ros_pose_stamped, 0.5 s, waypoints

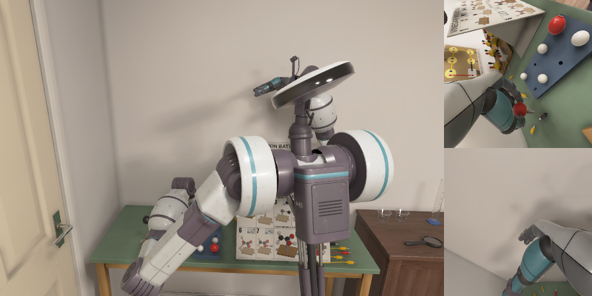R 619 -55 710, 24 89 -38, 94 -31 -13, 119, tips 21 -14 152, 30 130 154, 6 130 155. L 606 252 122, 67 16 -72, 5 97 26, 25, tips 21 -35 153, 34 -83 155, 9 -79 154. Base. Camera -762 471 926, 92 -24 -32, -25 -97 1
right_pose: {position: {x: 0.6193, y: -0.0553, z: 0.7102}, orientation: {x: -0.693, y: -0.457, z: -0.418, w: 0.368}}
right_gripper: {position: 0.1190}
right_thumb: {thumb_x: 0.0213, thumb_y: -0.0136, thumb_z: 0.1519}
right_index: {index_x: 0.0299, index_y: 0.1296, index_z: 0.1536}
right_middle: {middle_x: 0.0058, middle_y: 0.1302, middle_z: 0.1545}
left_pose: {position: {x: 0.6057, y: 0.2516, z: 0.1217}, orientation: {x: 0.069, y: 0.925, z: 0.112, w: 0.356}}
left_gripper: {position: 0.0252}
left_thumb: {thumb_x: 0.0213, thumb_y: -0.0355, thumb_z: 0.1529}
left_index: {index_x: 0.0344, index_y: -0.0835, index_z: 0.1547}
left_middle: {middle_x: 0.0088, middle_y: -0.0786, middle_z: 0.1542}
base: {forward: 0.0000, left: 0.0000, turn_left: 0.000}

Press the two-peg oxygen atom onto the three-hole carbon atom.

right_pose: {position: {x: 0.6192, y: -0.0552, z: 0.7103}, orientation: {x: -0.693, y: -0.457, z: -0.418, w: 0.368}}
right_thumb: {thumb_x: 0.0212, thumb_y: -0.0135, thumb_z: 0.1519}
left_pose: {position: {x: 0.6164, y: 0.2760, z: 0.1274}, orientation: {x: 0.055, y: 0.918, z: 0.232, w: 0.318}}
left_gripper: {position: 0.0101}
left_thumb: {thumb_x: 0.0243, thumb_y: -0.0694, thumb_z: 0.1409}
left_index: {index_x: 0.0314, index_y: -0.0635, index_z: 0.1487}
left_middle: {middle_x: 0.0079, middle_y: -0.0636, middle_z: 0.1472}
base: {forward: 0.0000, left: -0.0001, turn_left: 0.000}
